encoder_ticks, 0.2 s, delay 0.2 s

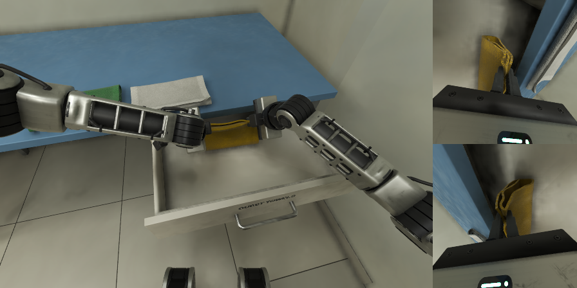R joints 33 28 -45 96 29 -61 -61, 555 -110 778, 61 28 -74, -73 -16 -66, 8. L joints 79 22 -111 100 29 -69 20, 516 59 778, 67 1 -74, 73 16 66, 7. Torso joints 357. Base. Head 0 52. Camera 115 0 1223, 62 0 -79, 0 -100 0
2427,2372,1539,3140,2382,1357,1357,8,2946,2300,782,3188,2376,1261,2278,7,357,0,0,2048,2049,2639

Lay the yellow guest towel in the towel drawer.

2384,2385,1549,3170,2378,1343,1359,6,2929,2292,767,3204,2380,1254,2304,5,356,0,0,2048,2049,2639
